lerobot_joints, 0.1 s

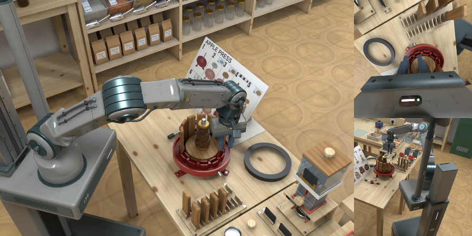R joints 13 45 52 90 -39 64 -71, 585 189 1001, 0 0 -100, -88 -48 0, 24. Torso joints 549. Base. Camera 647 -653 1936, -19 69 -70, 97 26 0
{"j1.pos": 13.3, "j2.pos": 45.4, "j3.pos": 52.0, "j4.pos": 89.7, "j5.pos": -38.7, "j6.pos": 64.1, "j7.pos": -70.7, "grip.pos": 22, "t1.pos": 549.3, "forward.pos": 0.0, "left.pos": 0.0, "turn_left.pos": 0.0}

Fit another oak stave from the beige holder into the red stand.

{"j1.pos": 21.4, "j2.pos": 46.8, "j3.pos": 54.5, "j4.pos": 92.1, "j5.pos": -41.7, "j6.pos": 63.2, "j7.pos": -84.3, "grip.pos": 22, "t1.pos": 549.9, "forward.pos": -0.2, "left.pos": 0.0, "turn_left.pos": 0.0}
